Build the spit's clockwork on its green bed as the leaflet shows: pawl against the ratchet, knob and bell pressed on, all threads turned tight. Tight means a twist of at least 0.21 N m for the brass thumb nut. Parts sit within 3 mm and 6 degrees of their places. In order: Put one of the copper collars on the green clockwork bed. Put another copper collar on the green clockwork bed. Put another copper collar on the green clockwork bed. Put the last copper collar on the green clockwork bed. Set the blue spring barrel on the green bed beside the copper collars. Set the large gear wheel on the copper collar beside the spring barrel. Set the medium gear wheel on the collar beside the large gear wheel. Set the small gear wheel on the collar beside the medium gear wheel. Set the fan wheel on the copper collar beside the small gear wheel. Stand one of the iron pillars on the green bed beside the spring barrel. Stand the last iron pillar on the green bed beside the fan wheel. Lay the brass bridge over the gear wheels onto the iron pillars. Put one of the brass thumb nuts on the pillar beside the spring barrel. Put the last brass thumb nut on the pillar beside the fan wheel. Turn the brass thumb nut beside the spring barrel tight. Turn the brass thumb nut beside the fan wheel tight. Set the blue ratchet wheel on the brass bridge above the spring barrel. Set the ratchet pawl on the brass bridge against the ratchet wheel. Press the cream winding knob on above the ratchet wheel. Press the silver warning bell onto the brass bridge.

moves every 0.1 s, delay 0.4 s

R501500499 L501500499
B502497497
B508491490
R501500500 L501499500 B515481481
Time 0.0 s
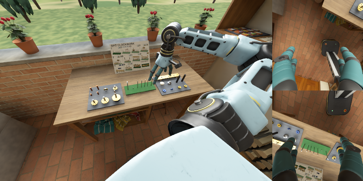C549 R536586352500600500419500441112t519434631i519566631m481566631r481434631e598537308 L380572256500600500581500559112t519566631i519434631m481434631r481566631e386531181 E463549

B522472471
B529463462
L503499505 B534457456
B537452451
B538449448
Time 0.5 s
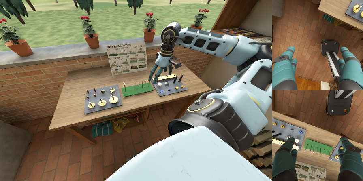C549 R536586353500600501419501441112t519434631i519566631m481566631r481434631e598538310 L380572257500600501581499559112t519566631i519434631m481434631r481566631e387531180 E463549

B539448448
B538449449
B536452452
B532458457
B527465464
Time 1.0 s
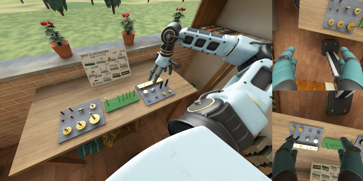C549 R536586352500600500419500441112t519434631i519566631m481566631r481434631e596537307 L380572256500600500581500559112t519566631i519434631m481434631r481566631e386531175 E463549

B521473472
B514482481
B507492491
hold
hold
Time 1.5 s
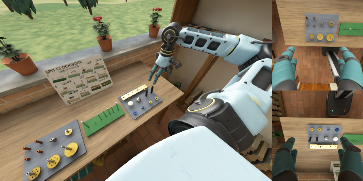C550 R536587352500600500419500441112t519434631i519566631m481566631r481434631e597537305 L380571255500600499581500559112t519566631i519434631m481434631r481566631e385531175 E463549

hold
hold
hold
hold
hold
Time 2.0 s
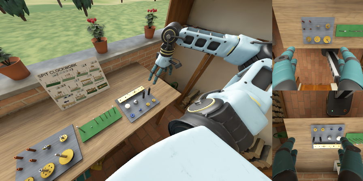C549 R536586352500600500419500441112t519434631i519566631m481566631r481434631e599537309 L380572256500600500581500559112t519566631i519434631m481434631r481566631e386531181 E463549

hold
hold
hold
hold
hold
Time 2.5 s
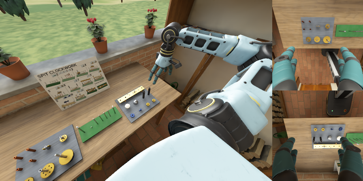C549 R536586352500600500419500441112t519434631i519566631m481566631r481434631e598537308 L380572256500600500581500559112t519566631i519434631m481434631r481566631e386531180 E463549

R501503499e500504501 L501503499e500503501
R501509498e500511501 L501509498e500509501
R501518498e500518501 L500518498e500518500
R500526499e500523500 L500526499e500524500
R500532499e500527500 L500532499e500529500
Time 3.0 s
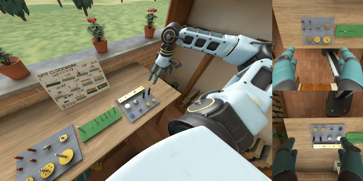C549 R536586352500600500419500441112t519434631i519566631m481566631r481434631e598537308 L380572256500600500581500559112t519566631i519434631m481434631r481566631e386531180 E463549

R500532499e500529500 L501532499e500530500
R501530499e500530500 L501530499e500530500
R501529499e500531501 L501529499e500530501
R501528499e500531501 L501529499e500529501
R501529499e500531501 L500529499e500529501
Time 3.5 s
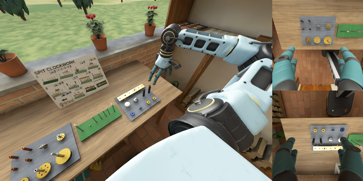C549 R536588352500600500419500441112t519434631i519566631m481566631r481434631e598536308 L380573256500600500581500559112t519566631i519434631m481434631r481566631e386530180 E463549

R501526499e500531501 L500526499e500528501
R500520499e500528501 L500519499e500524501
Re500519501
hold
hold
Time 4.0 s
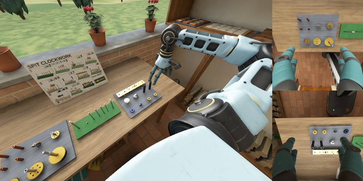C549 R536588352500600500419500441112t519434631i519566631m481566631r481434631e598536308 L380573256500600500581500559112t519566631i519434631m481434631r481566631e386530180 E463549

R501500498
hold
hold
hold
E510501
E535502
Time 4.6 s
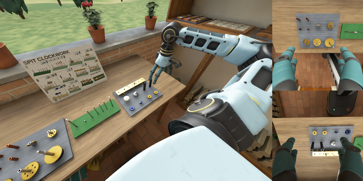C549 R536586352500600500419500441112t519434631i519566631m481566631r481434631e598537308 L380571256500600500581500559112t519566631i519434631m481434631r481566631e386531181 E463549

E568505
E597507
E611508
E606507
E582506
hold
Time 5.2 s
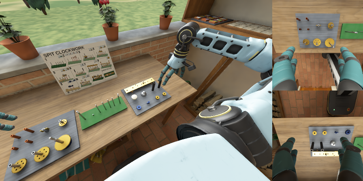C550 R556586344500600500410500456112t519434631i519566631m481566631r481434631e610537290 L386571276500600500590500544112t519566631i519434631m481434631r481566631e379530201 E473550

hold
L500500499
hold
hold
hold
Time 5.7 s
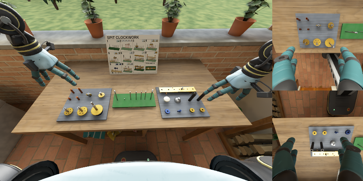C552 R600585309500600500400500499112t519434631i519566631m481566631r481434631e625536237 L417570320500600500600500502112t519566631i519434631m481434631r481566631e378530256 E499552

hold
Rt500509500i500491500m500491500r500509500 L498501499t500490500i500510500m500510500r500490500
Rt500512500i500488500m500488500r500512500 L496502500500501500500t500488500i500512500m500512500r500488500
Rt500511500i500489500m500489500r500511500 L492504501500503500500t500489500i500512500m500512500r500488500
Rt500511499i500490499m500490499r500510499 L488506503500504500500t500489500i500511500m500511500r500489500
Rt500511500i500489500m500489500r500511500 L483509504500506500500t500489500i500511500m500511500r500489500
Rt500511500i500489500m500489500r500511500 L480512506500507500500t500489500i500511500m500511500r500489500
Rt500512500i500488500m500488500r500512500 L477516507500508500500t500489500i500511500m500511500r500489500
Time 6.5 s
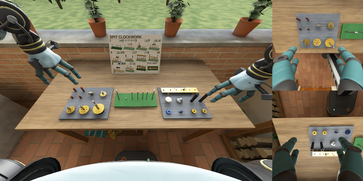C552 R602585307500600500400500501101t519442632i519559632m481559632r481441632e625536234 L419571323500600500600500499101t519558631i519441632m481441632r481559632e379530259 E500552

Rt500512500i500489500m500489500r500511500 L476519507500508500500t500489500i500511500m500511500r500489500
Rt500512500i500489500m500489500r500511500 L476523507501508500500t500489500i500511500m500511500r500489500
Rt500512500i500488500m500488500r500512500 L477525507501507500500t500488500i500511500m500511500r500489500
Rt500511500i500488500m500488500r500512500 L479527506501507501500t500488500i500512500m500512500r500488500
Rt500505500i500488500m500488500r500512500 L480528506501507501500t500488500i500512500m500512500r500488500
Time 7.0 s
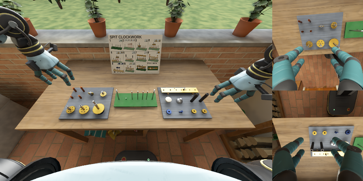C552 R602585307500600500400500501069t519458631i519544631m481544631r481456631e625536234 L412575325500600499600500491069t519542631i519456631m481456631r481544631e377533258 E500552

Rt500504500i500494500m500494500r500506500 L481529505500507501500t500494500i500512500m500512500r500488500
Ri500498499m500498499r500502499 L481529506500506500500t500495499i500506499m500506499r500494499
Rt500507499i500492498m500492498r500508498 L482529505500506500500
Rt500501500i500498500m500498500r500502500 L482529505501506500500t500493499i500507498m500507498r500493498
L482529505501506500500t500501500i500501500m500501500r500499500
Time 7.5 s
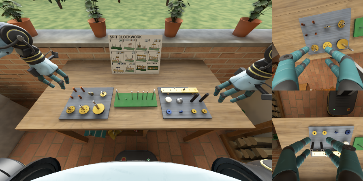C552 R602585307500600500400500501036t519475631i519527632m481527632r481473632e625536234 L403585328500600500598500480035t519524632i519472632m481472632r481528632e376537257 E500552

L483530505501506500500t500496499i500508498m500508498r500492498
L483530505501506500500t500502501i500499501m500499501r500501501
L484530505501505501500
L485530504501505501500t500502501e500511505
L486531504501505500500t500501500e500512504
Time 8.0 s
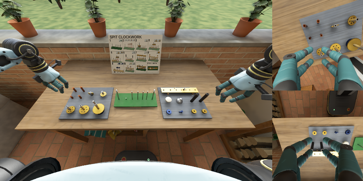C552 R602585307500600500400500501027t519479631i519522631m481522631r481478631e625536234 L395598331500600499596499471019t519517631i519482630m481482630r481518630e376541257 E500552

L488530503
L491529502500503500500
L495525501
L498520500
L499515499
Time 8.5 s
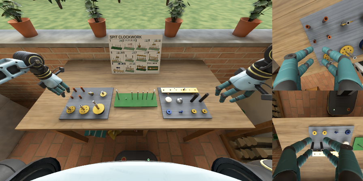C552 R602585307500600500400500501029t519478631i519522631m481522631r481478631e625536234 L389611334500600500593500464021t519519631i519481631m481481631r481519631e376544259 E500552

L500512499
L500509499501500500500
L500506499
L500503499
L500501499
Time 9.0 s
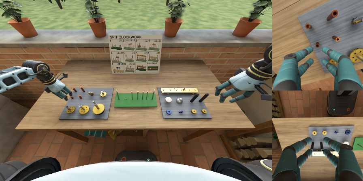C552 R602585307500600500400500501029t519478631i519522631m481522631r481478631e625536234 L386621335500600499592500461022t519519631i519481631m481481631r481519631e376547261 E500552

hold
hold
hold
hold
hold
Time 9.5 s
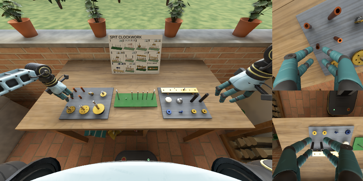C552 R602585307500600500400500501029t519478631i519522631m481522631r481478631e625536234 L386624335500600500592500461022t519519631i519481631m481481631r481519631e377547262 E500552

R501499498 L500499498
hold
hold
R500500498
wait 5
L500503500
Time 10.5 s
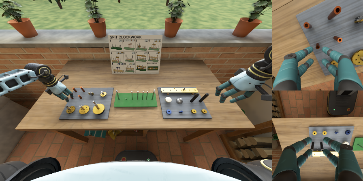C552 R602585306500600500400500501029t519478631i519522631m481522631r481478631e625535234 L386624334500600500592500461022t519519631i519481631m481481631r481519631e376547261 E500552

L501507500
L501511500
L500512499
L500510499
L500507499
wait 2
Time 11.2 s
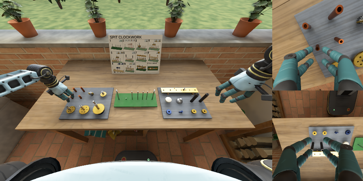C552 R602585306500600500400500501029t519478631i519522631m481522631r481478631e625535234 L387626335500600500592500461022t519519631i519481631m481481631r481519631e377548262 E500552

hold
Lt500495500i500505500m500505500r500495500
hold
Lt500495500i500506500m500506500r500494500
Lt500495500i500506500m500506500r500494500
Lt500495500i500505500m500505500r500495500
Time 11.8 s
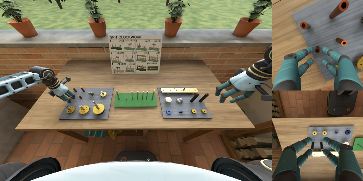C552 R602585306500600500400500501029t519478631i519522631m481522631r481478631e625535234 L386629335500600500592500461022t519519631i519481631m481481631r481519631e377548263 E500552

Lt500495500i500506500m500506500r500495500
Lt500500499i500500499m500506500r500494500
Lt500501499m500506500r500495500
Lt500496499i500505498m500502499r500498499
Lt500493498i500511497m500506497r500495497
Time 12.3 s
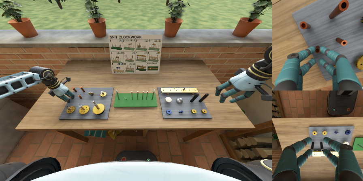C552 R602585306500600500400500501029t519478631i519522631m481522631r481478631e625535234 L386629335500600500592500461008t519512631i519487632m481489631r481511631e377548263 E500552

Lt500490497i500515495m500510494r500490494
Lt500489496i500516494m500511494r500488494
Li500516493
Lt500490496
hold
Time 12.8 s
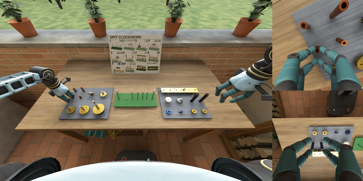C552 R602585306500600500400500501029t519478631i519522631m481522631r481478631e625535234 L386629335500600500592500461007t519511631i519488632m481494631r481507631e377548263 E500552

hold
L501489499
L505478499
L516467499500501500500
L529464498500502500500
L544467498500503500500
L554474497500504500500
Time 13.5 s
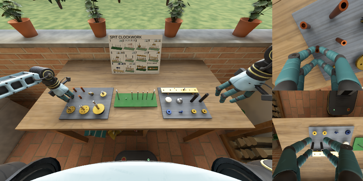C552 R602585306500600500400500501029t519478631i519522631m481522631r481478631e625535234 L387628335500600500592500461006t519510631i519488632m481495630r481506630e377548263 E500552

L561478498500504500500e508487516
L564481497499504500500
L565481497499504500500
L565482496500504499500
L565482497500504499500
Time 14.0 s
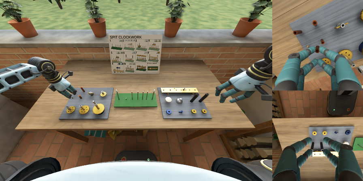C552 R602585306500600500400500501029t519478631i519522631m481522631r481478631e625535234 L397617334500600501591500459006t519510631i519488632m481495630r481506630e377546262 E500552

L565482497500504499500
L564482497500504499500e525482530
L564482497500504499500
L564481496500504499500
L565481497500504499500
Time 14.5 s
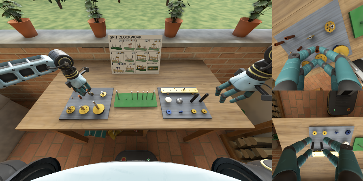C552 R602585306500600500400500501029t519478631i519522631m481522631r481478631e625535234 L425608333499600500589501454006t519510631i519488632m481495630r481506630e382540271 E500552

L565481497500504499500
L564482497500504499500
L564482497500504499500
L563482496500504499500e546487524
L561485497500503499500
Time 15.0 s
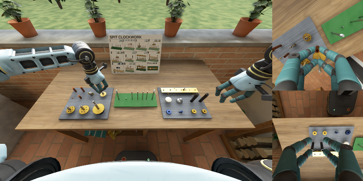C552 R602585306500600500400500501029t519478631i519522631m481522631r481478631e625535234 L449601332499600500586501449006t519510631i519488632m481495630r481506630e394533284 E500552

L555490497500503499500
L543503497
L529516498501502499500
L515525499
L505526499
